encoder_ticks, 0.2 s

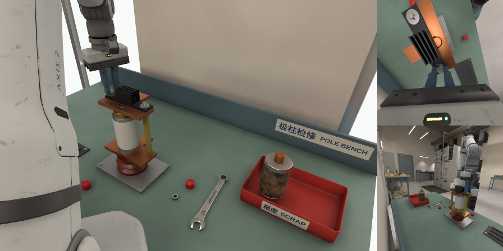R joints -81 33 89 0 58 152, 153 578 261, -1 0 -100, -95 -32 1, 16. Torso joints 526. Base. Camera 162 -135 594, 25 79 -56, 95 -30 0
1131,2429,3056,2053,2710,3776,16,526,0,0,2048

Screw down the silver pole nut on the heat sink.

1131,2430,3055,2047,2712,3794,0,526,0,0,2048
